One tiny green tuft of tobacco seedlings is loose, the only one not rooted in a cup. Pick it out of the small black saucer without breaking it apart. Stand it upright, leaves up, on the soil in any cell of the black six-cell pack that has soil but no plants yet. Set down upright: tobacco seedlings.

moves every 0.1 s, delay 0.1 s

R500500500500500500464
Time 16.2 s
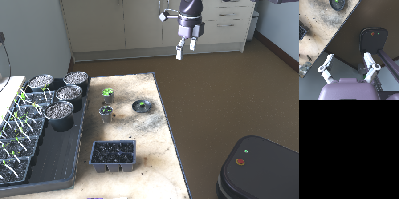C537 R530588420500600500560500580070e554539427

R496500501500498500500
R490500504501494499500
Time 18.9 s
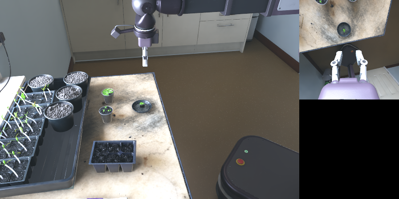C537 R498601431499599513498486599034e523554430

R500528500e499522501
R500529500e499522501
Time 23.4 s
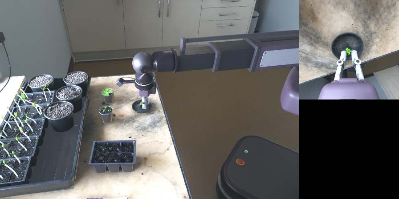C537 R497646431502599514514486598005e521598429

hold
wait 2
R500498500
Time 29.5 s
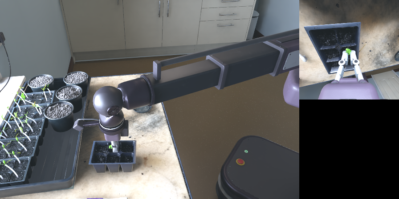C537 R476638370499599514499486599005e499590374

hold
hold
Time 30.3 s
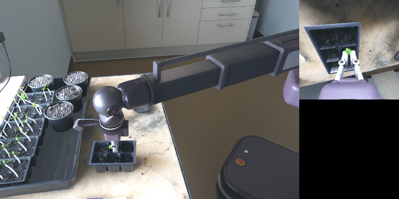C537 R476638370499599514499486599005e499590374

hold
hold
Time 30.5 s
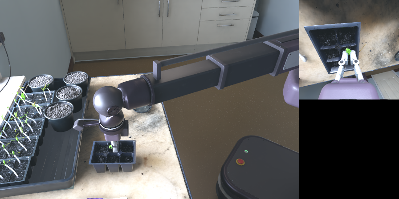C537 R476638370499599514499486599005e499590374

hold
hold
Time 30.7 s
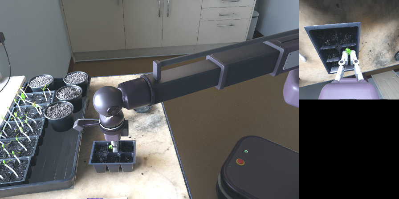C537 R476638370499599514499486599005e499590374

hold
hold
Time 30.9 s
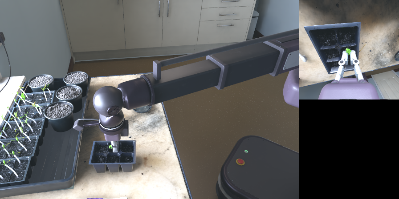C537 R476638370499599514499486599005e499590374

hold
hold
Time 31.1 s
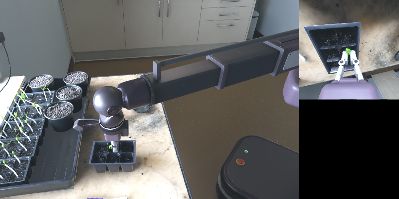C537 R476638370499599514499486599005e499590374

hold
hold
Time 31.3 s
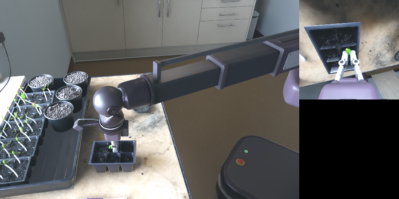C537 R476638370499599514499486599005e499590374

hold
hold
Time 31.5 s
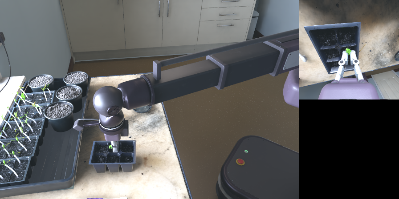C537 R476638370499599514499486599005e499590374

hold
hold
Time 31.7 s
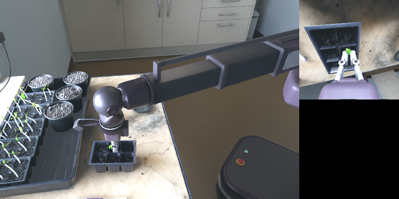C537 R476638370499599514499486599005e499590374

hold
hold
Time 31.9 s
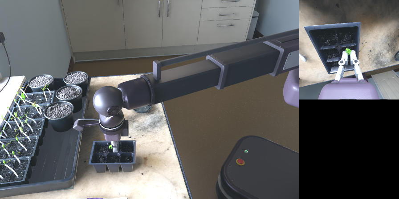C537 R476638370499599514499486599005e499590374

hold
hold
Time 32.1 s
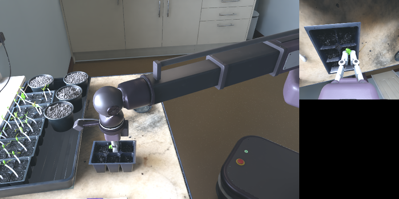C537 R476638370499599514499486599005e499590374

hold
hold
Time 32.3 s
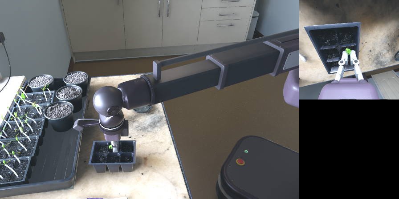C537 R476638370499599514499486599005e499590374

hold
hold
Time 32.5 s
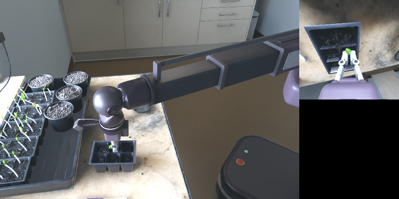C537 R476638370499599514499486599005e499590374

hold
hold
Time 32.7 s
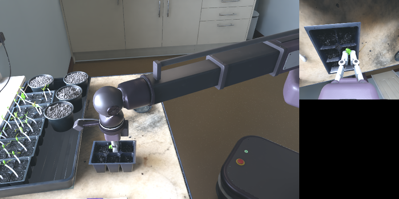C537 R476638370499599514499486599005e499590374

hold
hold
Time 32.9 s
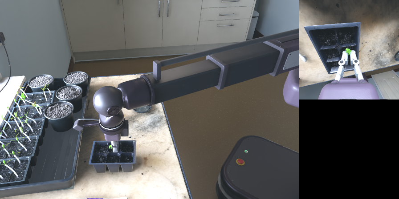C537 R476638370499599514499486599005e499590374

hold
hold
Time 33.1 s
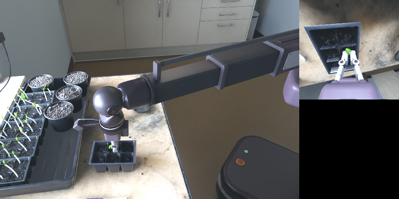C537 R476638370499599514499486599005e499590374

R500500499500500500504
hold
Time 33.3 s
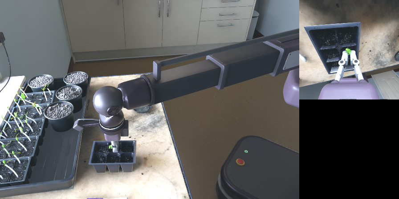C537 R476638370499599514499486599005e499590374

hold
hold
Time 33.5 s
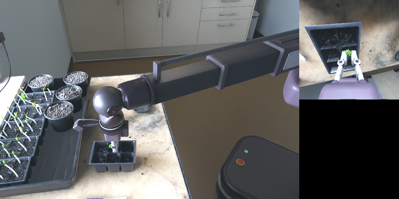C537 R476638369499599514499486599010e499590374

hold
hold
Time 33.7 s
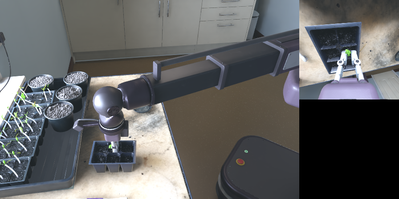C537 R476638369499599514499486599010e499590374

hold
hold
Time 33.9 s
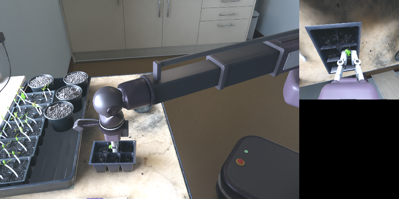C537 R476638369499599514499486599010e499590374

hold
hold
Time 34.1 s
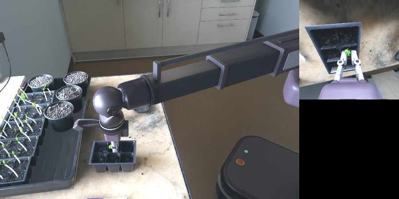C537 R476638369499599514499486599010e499590374

hold
hold
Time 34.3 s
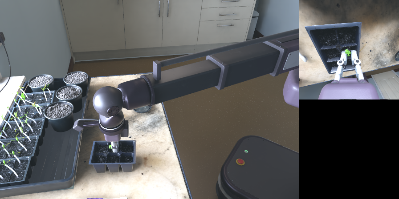C537 R476638369499599514499486599010e499590374

hold
hold
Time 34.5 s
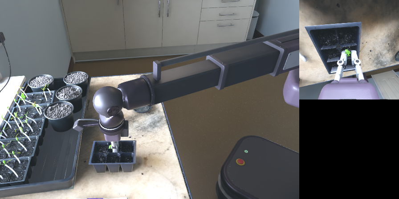C537 R476638369499599514499486599010e499590374

hold
hold
